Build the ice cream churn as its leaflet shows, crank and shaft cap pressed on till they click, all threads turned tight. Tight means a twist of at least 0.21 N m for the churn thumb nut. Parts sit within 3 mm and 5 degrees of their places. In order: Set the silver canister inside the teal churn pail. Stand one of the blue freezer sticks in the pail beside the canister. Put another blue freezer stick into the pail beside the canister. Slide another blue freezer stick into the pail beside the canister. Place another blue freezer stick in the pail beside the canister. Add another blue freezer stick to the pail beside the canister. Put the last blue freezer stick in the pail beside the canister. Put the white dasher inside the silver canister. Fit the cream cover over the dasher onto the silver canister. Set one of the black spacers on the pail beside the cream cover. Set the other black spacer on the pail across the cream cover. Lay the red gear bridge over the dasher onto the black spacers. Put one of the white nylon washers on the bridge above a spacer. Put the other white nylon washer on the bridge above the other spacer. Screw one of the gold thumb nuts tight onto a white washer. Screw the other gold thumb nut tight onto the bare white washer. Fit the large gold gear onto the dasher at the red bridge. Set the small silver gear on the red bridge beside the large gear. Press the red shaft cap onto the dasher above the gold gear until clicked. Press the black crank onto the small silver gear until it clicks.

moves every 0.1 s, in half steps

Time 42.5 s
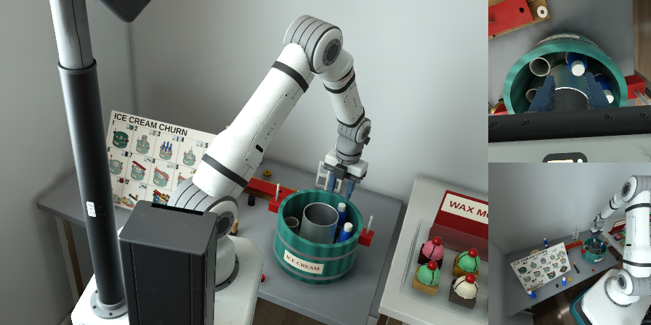C537 R581731529501600500582499443044e539601488

R427486565
R419502569
R418504571
R418504571
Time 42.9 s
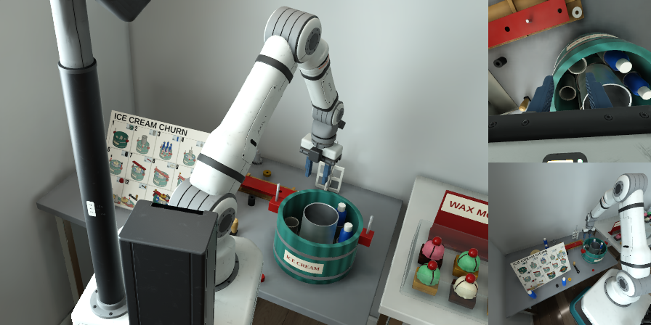C537 R564729544501600500582499443044e529600495

R418506571
R419506569
R420504571
R419504569
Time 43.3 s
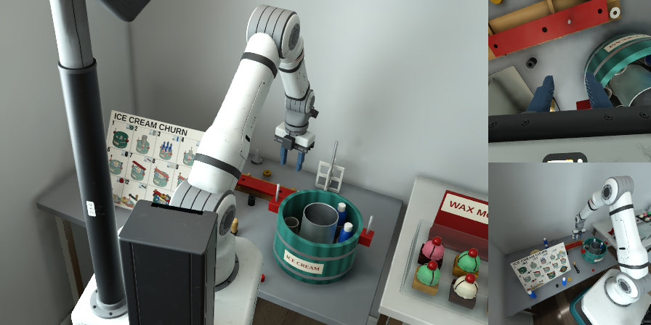C537 R547730559501600500582499443044e520602503

R418506571
R418506571
R419504569
R419504569
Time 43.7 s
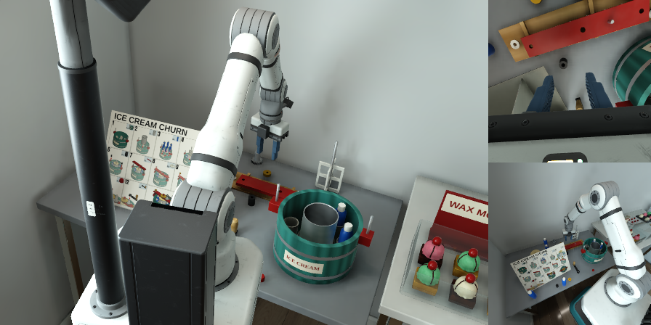C537 R529731574501600500582499443044e510607511

R419506569
R418506571
R418504571
R420504571
